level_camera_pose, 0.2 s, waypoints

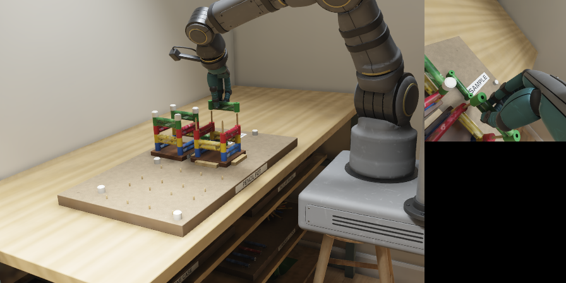R 3 276 1157, -4 100 -4, 44 6 90, 7, tips 13 29 105, 17 49 106, 3 48 105. Base. Camera 1230, -1 31 95, 100 5 0
R501569539496600496544506590007t500500500i500500500m500500500 B500500500

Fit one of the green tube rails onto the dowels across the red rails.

R501570539495600495543507590000t500509497i500495499m501496499
